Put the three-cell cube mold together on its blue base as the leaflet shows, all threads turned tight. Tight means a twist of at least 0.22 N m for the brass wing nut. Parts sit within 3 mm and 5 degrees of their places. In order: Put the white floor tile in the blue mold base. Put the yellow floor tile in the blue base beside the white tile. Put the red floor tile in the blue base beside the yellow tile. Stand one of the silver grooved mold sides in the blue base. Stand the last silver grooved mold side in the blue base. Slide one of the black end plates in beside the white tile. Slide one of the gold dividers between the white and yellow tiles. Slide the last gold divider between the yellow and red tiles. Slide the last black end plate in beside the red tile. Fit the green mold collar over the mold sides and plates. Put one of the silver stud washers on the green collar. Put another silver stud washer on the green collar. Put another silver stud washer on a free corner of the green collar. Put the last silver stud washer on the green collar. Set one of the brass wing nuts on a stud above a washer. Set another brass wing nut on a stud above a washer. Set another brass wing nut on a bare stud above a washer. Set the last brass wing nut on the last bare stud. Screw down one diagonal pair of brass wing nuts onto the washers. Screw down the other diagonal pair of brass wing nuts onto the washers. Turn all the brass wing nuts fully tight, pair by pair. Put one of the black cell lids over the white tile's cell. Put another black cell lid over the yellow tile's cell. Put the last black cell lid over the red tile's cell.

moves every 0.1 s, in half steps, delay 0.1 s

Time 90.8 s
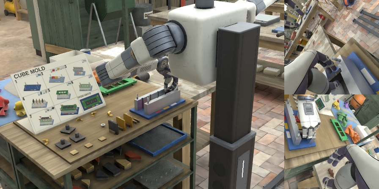C525 R563668721500600500401500510036t515522624i524572625m506573625r490540566l479539560e649576692 L521694688483597518427500432024t515473625i524434625m507433625r491461565l479461558e453640607

L432450422493500493500
L420480405491500493500
L414494400491500493500
L414498402491500491500
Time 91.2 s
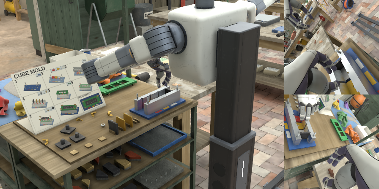C525 R563668721500600500401500510036t515521624i524572625m506573625r490540566l479539560e649576692 L510684674487598514427500431024t515473625i524434625m507433625r491460566l479461559e439633594

L414498402491500491500
L416498400491500493500
L416498400491500493500e463450379
L416498400491500491500
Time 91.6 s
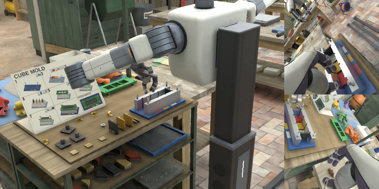C525 R562668720500600500401500510036t515521624i524572625m506573625r490540566l479539560e649576692 L493683654492599509427501431024t515473625i524434625m507433625r491460566l479461559e428627571

L414498402491500491500
L422508407491500493500
L429526416491500495500
L448542440492500495500
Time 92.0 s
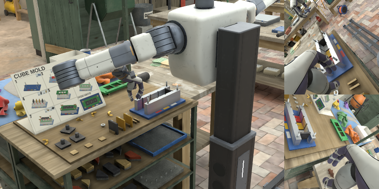C525 R562668720500600500401500510036t515521624i524572625m506573625r490540566l479539560e649576691 L477683634498600503427501431024t515473625i524434625m507433625r491460566l479461559e425617546

L471550469
L491542489
L498524500
hold
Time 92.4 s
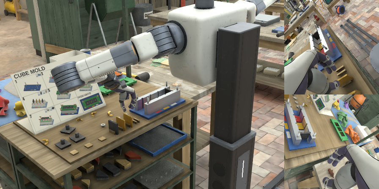C525 R562668720500600500401500510036t515521624i524572625m506573625r490540566l479539560e649576691 L470692626500600500427500431024t515473625i524434625m507433625r491460566l479461559e426617538

L500500500
hold
hold
hold
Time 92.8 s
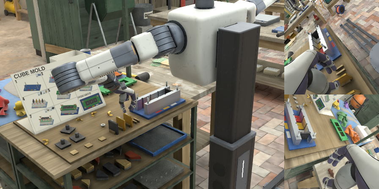C525 R563668720500600500401500510036t515522624i524572625m506573625r490540566l479539560e649576692 L470692626500600500427500431024t515473625i524434625m507433625r491460566l479461559e426617538

L500512502
L498526502
L498540502500498500500
L498542502
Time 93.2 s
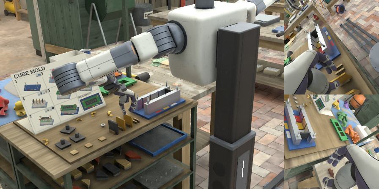C525 R563668720500600500401500510036t515521624i524572625m506573625r490540566l479539560e649576692 L469696626500600500427500431024t515473625i524434625m507433625r491460566l479461559e426618539

L500540502
L500532500
L500520500e499502508
hold
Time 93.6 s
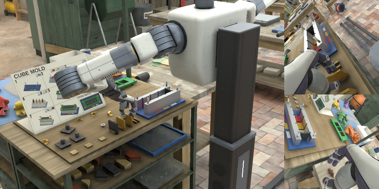C525 R562668720500600500401500510036t515522624i524572625m506573625r490540566l479539560e649576692 L469703627500600500428500431024t515473625i524434625m507433625r491460566l479461559e427622540

hold
hold
Lt500494500i500505500m500505500
hold
Lt500494500i500506500m500505500
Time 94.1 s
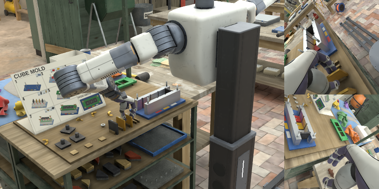C525 R563668720500600500401500510036t515522624i524572625m506573625r490540566l479539560e649576692 L469704626500600500428500431019t515470625i524436626m507436625r491460566l479461559e427622541

Lt500495500i500506500m500505500
Lt500495500i500506500m500505500
Lt500495500i500506500m500505500
Lt500495500i500506500m500505500
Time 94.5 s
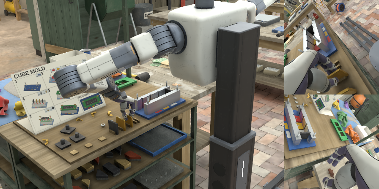C525 R563668720500600500401500510036t515522624i524572625m506573625r490540566l479539560e649576692 L469704626500600500428500431006t515464625i524443626m507442625r491460566l479461559e427622541

Lt500499500i500502500m500505500
Lt500496499i499503499m499501500
Lt500491497i499504498m499502498r499500499l500500499
Lt501486495i498506497m499503497r499500497l500500497
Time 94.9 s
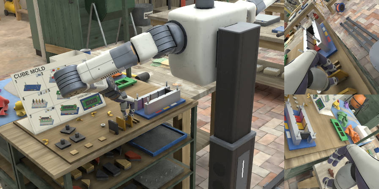C525 R563668720500600500401500510036t515522624i524572625m506573625r490540566l479539560e649576692 L469703626500600500428500431003t515463625i524445626m506445626r491460566l479461559e427622541

Lt501488496m500504498l501500497
L500488500m500505498r500500497
L500464500r500500497l501499498
L502430504l501499498
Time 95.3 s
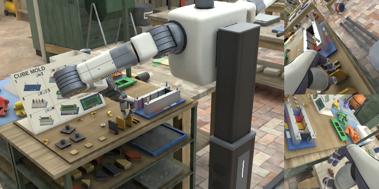C525 R562668720500600500401500510036t515521624i524572625m506573625r490540566l479539560e649576692 L469702626500600500428500431002t515461625i524445626m507444625r490460562l479461556e427621541

L505398507r500500497l500500498
L519386524r500499497l500500498
L541396551
L564428579r500499498l500499498e484500593
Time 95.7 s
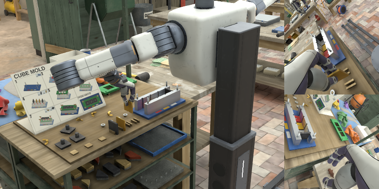C525 R562668720500600500401500510036t515522624i524572625m506573625r490540566l479539560e649576692 L472683629500600501428500431002t515461625i524445625m507444625r490459559l479460553e425615539

L578462597e492518626
L583488608e503528639
L587498608r500499499l500499499e516530643
L587500606
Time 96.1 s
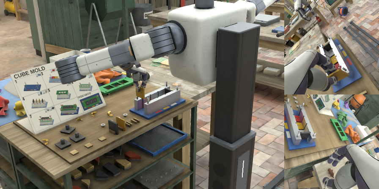C525 R562668721500600500401500510036t515521624i524572625m506573625r490540566l479539560e649576692 L487676649500600500428500431002t515461625i524445625m507444625r490459557l478459552e424618561

L587502606
L585504606i499506498r500499499
L583506604
L567516584
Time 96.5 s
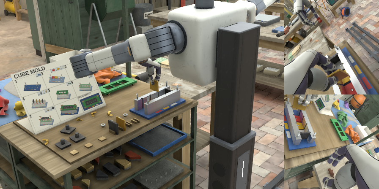C525 R563668720500600500401500510036t515521624i524572625m506573625r490540566l479539560e649575692 L504677670500600500428500431002t515461625i524445626m507444625r490458556l478458551e431623589

L539532549e537516550
L514536518
L502522502
hold
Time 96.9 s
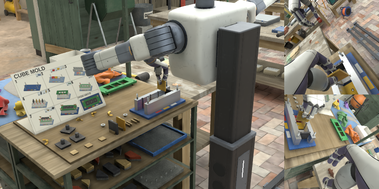C525 R563668721500600500401500510036t515521624i524572625m506573625r490540566l479539560e649575692 L512682679500600500428500431002t515461625i524445626m507444625r490457556l478458551e440627602

hold
hold
hold
L498500500502496500500
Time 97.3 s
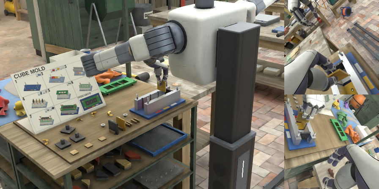C525 R563668721500600500401500510036t515521624i524572625m506573625r490540566l479539560e649575692 L512683679500600500428500431002t515461625i524445626m507444625r490457556l478458551e440627601

L498502498506492501500
L498506498
L500508498
L502510500
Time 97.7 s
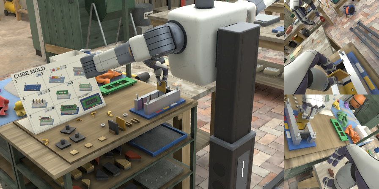C525 R562668720500600500401500510036t515522624i524572625m506573625r490540566l479539560e649575692 L511683679500600503430502428002t515461625i524445626m507444625r490457556l478458551e440628600

L502510500m499506497
L500510500
L500510500
L500510500
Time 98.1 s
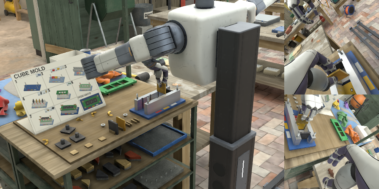C525 R563668721500600500401500510036t515522624i524572625m506573625r490540566l479539560e649575692 L511686679500600503430502428002t515461625i524445626m506444625r490457556l478458551e440629600

L500510500
L500512500
L500512500
L500510500
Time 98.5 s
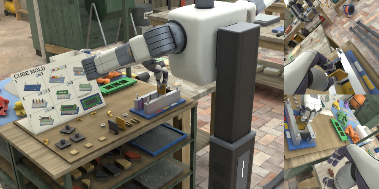C525 R562668720500600500401500510036t515522624i524572625m506573625r490540566l479539560e649575692 L511688679500600503430502428002t515461625i524445626m506445625r490457556l478458551e441631600

L500510500
L500510500
L500510500
L500510500
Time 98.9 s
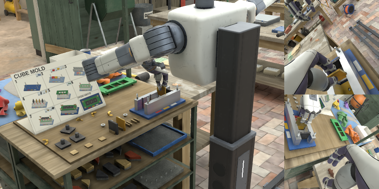C525 R562668720500600500401500510036t515522624i524572625m506573625r490540566l479539560e649575692 L511690679500600503430502428002t515461625i524445626m506444625r490457556l478458551e441632599

L500512500
L500512500
L500510500
L500510500
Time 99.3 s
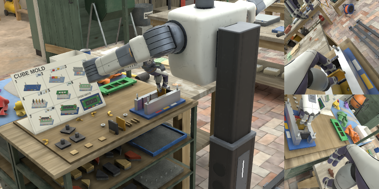C525 R562668720500600500401500510036t515522624i524572625m506573625r490540566l479539560e649575692 L511693679500600503430502428002t515461625i524445626m506444625r490457556l478458551e442633599

L500510500
L500510500
L500510500
L500510500
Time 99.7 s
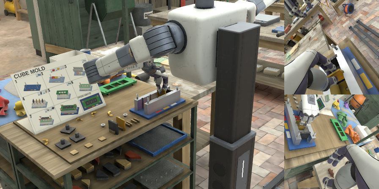C525 R562668720500600500401500510036t515522624i524572625m506573625r490540566l479539560e649575692 L511695679500600503430502428002t515461625i524445626m506445625r490457556l478458551e442634599

L500510500
L500510500
L500510500
L500510500
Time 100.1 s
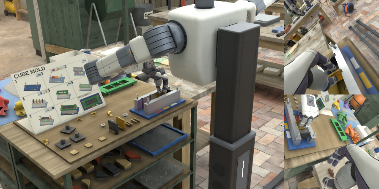C525 R562668720500600500401500510036t515522624i524572625m506573625r490540566l479539560e649575692 L511697679500600503430502428002t515461625i524445626m506444625r490457556l478458551e443635599

L500510500
L500512500
L500510500
L500506500
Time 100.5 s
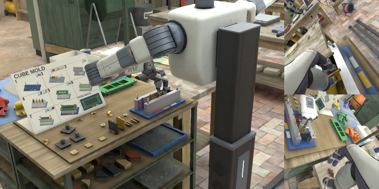C525 R563668720500600500401500510036t515522624i524572625m506573625r490540566l479539560e649575692 L511700679500600503430502428002t515461625i524445626m506444625r490457556l478458551e443636599

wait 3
L500500500t501495498i499503499m500503498
Lt501500500i500501500m500501500
Lt500502500i500498500m500498500
Lt500504500i500495500m500495500
Lt500510500i500488500m500489500r500501502l500501501
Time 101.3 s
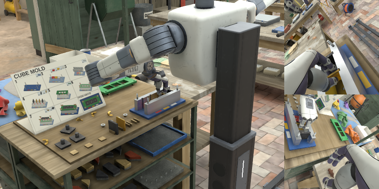C525 R563668720500600500401500510036t515521624i524572625m506573625r490540566l479539560e649575692 L511700679500600503430502428004t515463625i524445626m506444625r490457556l478458551e444637599

Lm500491500r500503503l500500503
Li500494500r500502506l500501504
Lr500501504l501503504
Lr500500503l501502505
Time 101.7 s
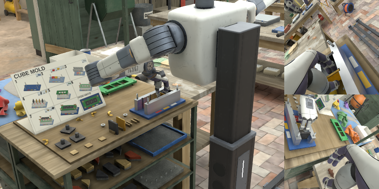C525 R562668720500600500401500510036t515522624i524572625m506573625r490540566l479539560e649575692 L511700679500600503430502428024t515473625i524433626m506434625r490460559l478459554e444637599

Lr500500502
Lr500500502
Lr500500502l500500502
L500488498t500499499r500500502
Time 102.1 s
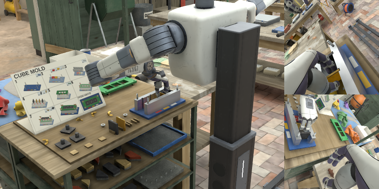C525 R562668720500600500401500510036t515522624i524572625m506573625r490540566l479539560e649575692 L511700679500600503430502428025t515473625i524434626m506433625r490460563l479461559e444637599

L500468498r500500502
L487446487e475470491
L470434462e457458469
L445444436498500500500
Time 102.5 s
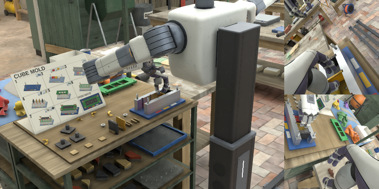C525 R563668721500600500401500510036t515521624i524572625m506573625r490540566l479539560e649576692 L510693677499600503430502428024t515472624i524434626m506433625r490460566l478461560e442634598

L429472414498502500500
L420500403
L417510398498504500500
L416512400
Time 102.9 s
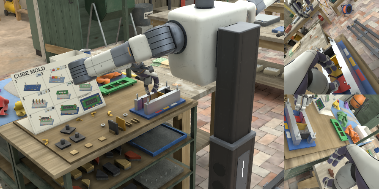C525 R562668720500600500401500510036t515521624i524572625m506573625r490540566l479539560e649576692 L496688660499600503430501429024t515472624i524434626m506433625r490460566l478461560e431627581

L416510400
L418512400498502500500
L417512398496504500500e490458386
L418510400e498456391
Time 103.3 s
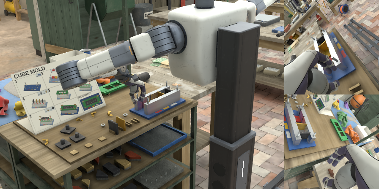C525 R562668720500600500401500510036t515521624i524572625m506573625r490540566l479539560e649576692 L479690640500600502429501430024t515472624i524434626m506433625r490460566l478461560e425622557

L420510405498502500500e507460398
L431508418498502500500
L447508436
L468504460
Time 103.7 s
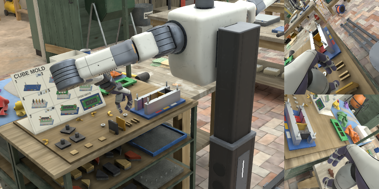C525 R562668720500600500401500510036t515521624i524572625m506573625r490540566l479539560e649576692 L464692622500600501427501431024t515472624i524434626m506433625r490460566l478461560e426614536

L486502484
L496500498
hold
hold
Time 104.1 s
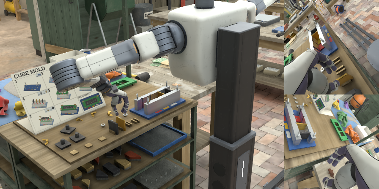C525 R563668720500600500401500510036t515521624i524572625m506573625r490540566l479539560e649576692 L461692619500600500427500431024t515472624i524434626m506433625r490460566l478461560e427612531

L498514500
L498528500500498500500
L498540500
L500542502
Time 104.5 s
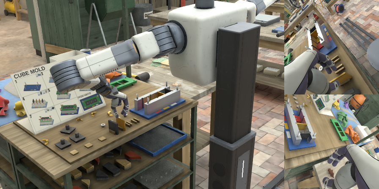C525 R563668720500600500401500510036t515522624i524572625m506573625r490540566l479539560e649576692 L461696619500600500428500431024t515472624i524434626m506433625r490460566l478461560e427613531

L500540500
L500534500
L500520498
hold
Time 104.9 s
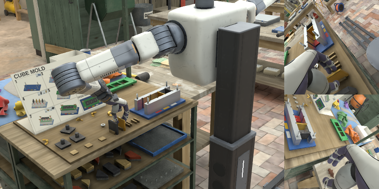C525 R563668720500600500401500510036t515521624i524572625m506573625r490540566l479539560e649575692 L461703619500600500428500431024t515472624i524434626m506433625r490460566l478461560e427617533

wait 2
Lt500497500i500506499m500505500
hold
Lt500497501i500506500m500505500
Lt500497500i500504500m500505500
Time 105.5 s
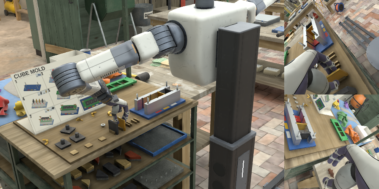C525 R563668720500600500401500510036t515522624i524572625m506573625r490540566l479539560e649575692 L461703618500600500428500431018t515470624i524438625m506437625r490460566l478461560e428617533

Lt500496500i500504500m500505500
Lt500495500i500505500m500505500
Li500505500m500505500
Lt500496500i500505500m500505500
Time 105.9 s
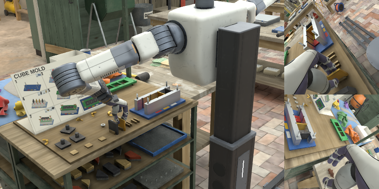C525 R563668720500600500401500510036t515521624i524572625m506573625r490540566l479539560e649576692 L461703618500600500428500431008t515466624i524443625m506443625r490460566l478461560e428617533

Lt500495500i500505500m500505500
Lt500497499i499501499m500501499
Lt500492497i498503498m500502498r500500498l501500498
Lt501489496i498504498m500504497r500500497
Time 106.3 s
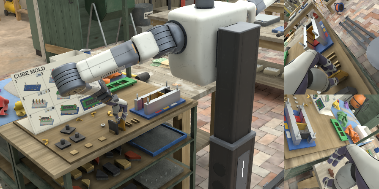C525 R563668720500600500401500510036t515521624i524572625m506573625r490540566l479539560e649576692 L461703619500600500428500431003t515465625i524447626m506446626r490460566l478461560e428617533

L500488500l501500497
L500468502i499506498r500500497l501500497
L507438511m499505498r500500497
L518410522r500500497l500500498e492468503
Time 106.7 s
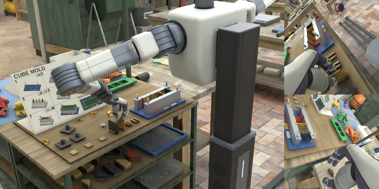C525 R562668720500600500401500510036t515522624i524572625m506573625r490540566l479539560e649576692 L461701619500600500428500431002t515463624i524446626m507446625r490460562l479461557e427616533

L535404544i499505498r500500497l500500498
L555422570
L571446590r500499498l500499498
L577460601
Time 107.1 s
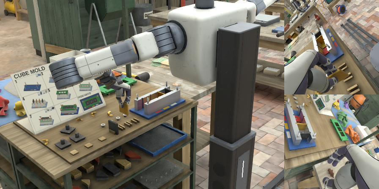C525 R563668720500600500401500510036t515522624i524572625m506573625r490540566l479539560e649575692 L467684626500600500428500431002t515463624i524446625m506446625r491460559l479461554e425612537

L579468601e492516628
L581470602r499499499l500499498
L582470600
L579470601
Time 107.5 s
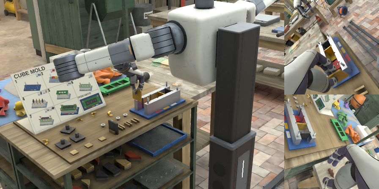C525 R562668721500600500401500510036t515522624i524572625m506573625r490540566l479539560e649576692 L483678647500600500428500431002t515463624i524446625m506446625r490459558l479460552e423616562

L574486595r500499499l500499499
L565512582e535516600
L546536557
L523548529
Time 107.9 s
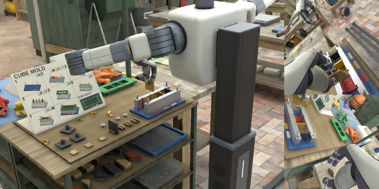C525 R563668721500600500401500510036t515522624i524572625m506573625r490540566l479539560e649575692 L498675666500600500428500431002t515463624i524446625m506446625r490458556l478458551e429619586

L505544507
L498524498
L498506498
hold
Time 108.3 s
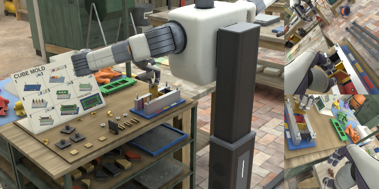C525 R562668720500600500401500510036t515522624i524572625m506573625r490540566l479539560e649575692 L501683669500600500428500431002t515463624i524446625m506446625r490458556l478458551e432623591

hold
hold
L500500500502500498500
L502502500504500498500
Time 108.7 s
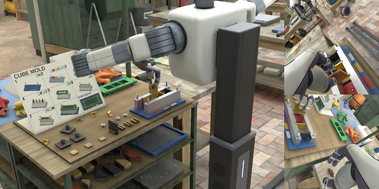C525 R563668721500600500401500510036t515521624i524572625m506573625r490540566l479539560e649575692 L501683669500600500428500431002t515463624i524446625m506446625r490458556l478458551e432623590

L502506500
L502508500
L500510500
L500510500
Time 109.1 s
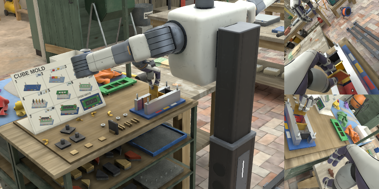C525 R562668720500600500401500510036t515522624i524572625m506573625r490540566l479539560e649576692 L501684670501600502428502431002t515463624i524446625m506446625r490458556l478458551e432624590

L500512500
L500512500
L500512500
L500510500
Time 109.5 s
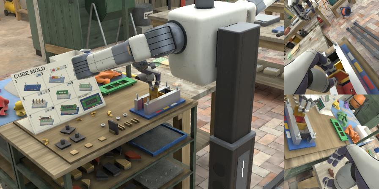C525 R562668720500600500401500510036t515522624i524572625m506573625r490540566l479539560e649576692 L501686670501600502428502431002t515463624i524446625m506446625r490458556l478458551e433626590

L500510500
L500510500
L500512500
L500512498
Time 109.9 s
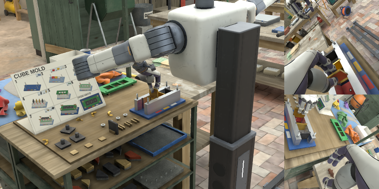C525 R562668720500600500401500510036t515522624i524572625m506573625r490540566l479539560e649575692 L501689670501600502428502431002t515463624i524446625m506446625r490458556l478458551e433627589

L500510498
L500510500
L500510502
L500512500
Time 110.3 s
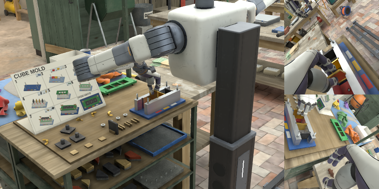C525 R562668720500600500401500510036t515522624i524572625m506573625r490540566l479539560e649575692 L501691669501600502428502431002t515463624i524446625m506446625r490458556l478458551e434628589

L500510500
L500510500
L500510500
L500512500
